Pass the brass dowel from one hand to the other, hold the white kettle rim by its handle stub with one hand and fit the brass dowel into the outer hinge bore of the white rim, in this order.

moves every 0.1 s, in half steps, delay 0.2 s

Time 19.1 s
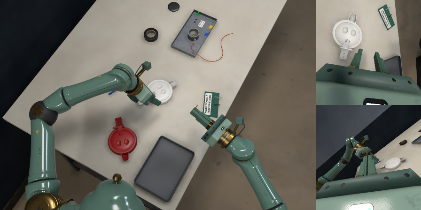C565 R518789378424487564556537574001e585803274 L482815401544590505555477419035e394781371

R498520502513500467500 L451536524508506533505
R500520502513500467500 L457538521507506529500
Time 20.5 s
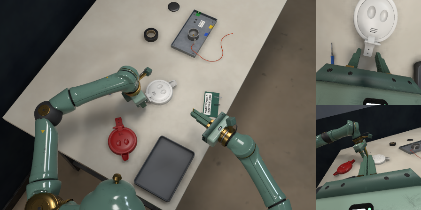C565 R518796379424507564564499577001e585796275 L469834408515598509553500415042e396785372

hold
hold
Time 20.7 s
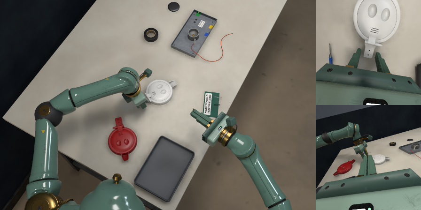C565 R518796379424507564564499577001e585796275 L469836408515598510553500415042e396786372

L500500498500500498489
hold
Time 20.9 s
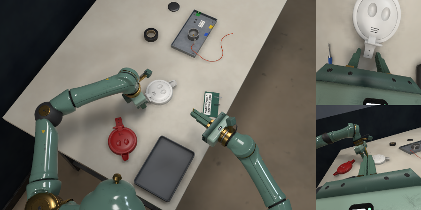C565 R518796379424507564564499577001e585796275 L469836408515598510553500415042e396786372

L500498500500500500500
hold
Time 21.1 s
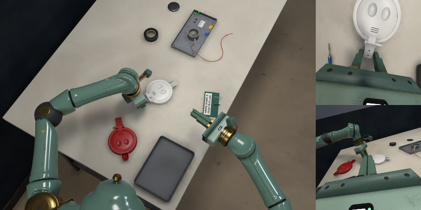C565 R518796379424507564564499577001e585796275 L469836408516598509553500415031e396786372

hold
hold
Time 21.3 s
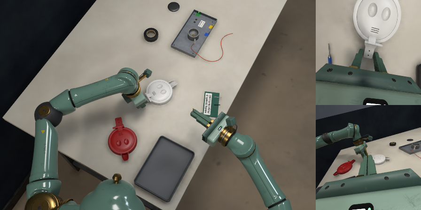C565 R518796379424507564564499577001e585796275 L469836408515598509553500415031e396786372

L500498498500500500469
hold
hold
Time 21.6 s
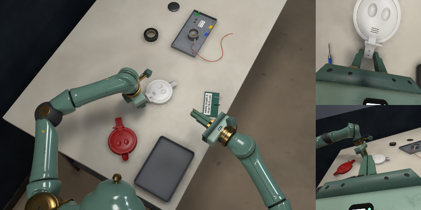C565 R518796379424507564564499577001e585796275 L469836408515598509553500415031e396786372

hold
hold
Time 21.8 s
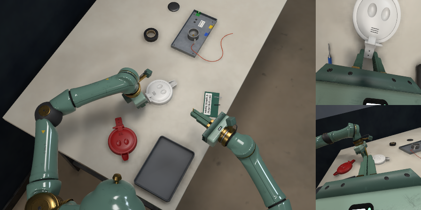C565 R518796379424507564564499577001e585796275 L469836408515598509553500415025e396786372

hold
R497506507504496489500 L508490497500512500500
R496512513509492480500e493486519 L517484495500524500500
R495518517510488474500 L523488494502534500500
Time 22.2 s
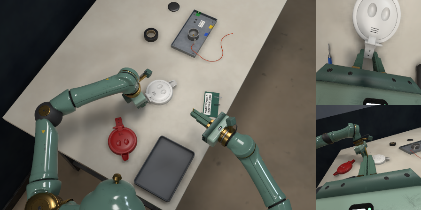C565 R518797380423509564563496577001e585796276 L470835408515598509550500413025e397786372

R495520519513486471500 L527494491502538500500e522500500
R495522521513484469500 L527498491502538500500
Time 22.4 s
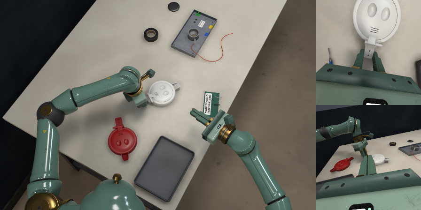C565 R517799382422513561559488579001e583794279 L472834407516598507539500408025e399786372

R497522521513484467500 L527496491502538500500
R497524521515486467500 L527498491500538498500
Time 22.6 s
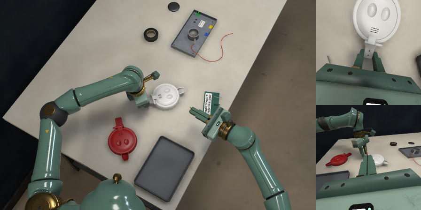C565 R517801384420519557553477582001e581793283 L475834407517598505525500403025e402786372

R495524521515486469500 L527498491500538498500
R495522521513484469500 L527500491502538500500
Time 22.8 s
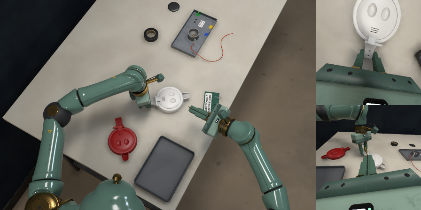C565 R517804386420526554545467583001e579792286 L478834406518598502511500401025e405787372

R498522523513484467500 L527498491502538500500
R498522523515486467500 L527498491502538500500
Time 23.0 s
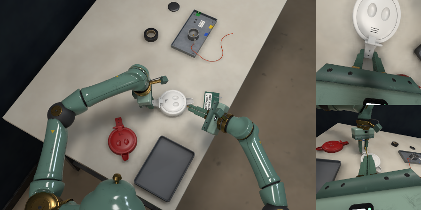C565 R516807389420532550536458583001e577791290 L481834405518598500497500400025e408788372

R500522522515486467500 L525498492502536500500
R500522522513486469500 L525498490502536500500
